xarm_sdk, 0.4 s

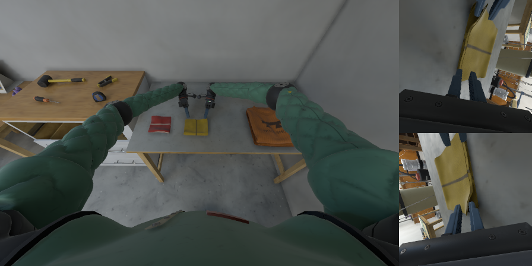R 822 -42 836, -71 25 -66, 68 -1 -73, 16. L 835 85 834, -71 -24 -66, -68 1 73, 16. Base. Head 0 53. Camera 144 0 1552, 60 0 -80, 0 -100 0
right.set_servo_cartesian([822.4, -42.0, 835.6, -131.8, -9.5, 79.1])
right.set_gripper_position(125)
left.set_servo_cartesian([835.4, 85.3, 833.5, 131.9, -9.5, -80.0])
left.set_gripper_position(121)
base.move(0.0, 0.0, 0.0)
head.move(0.0, 52.7)

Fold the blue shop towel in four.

right.set_servo_cartesian([841.2, -52.3, 856.1, -137.9, -9.9, 80.8])
right.set_gripper_position(164)
left.set_servo_cartesian([848.5, 87.1, 853.8, 137.7, -10.1, -81.3])
left.set_gripper_position(140)
head.move(-0.1, 52.6)
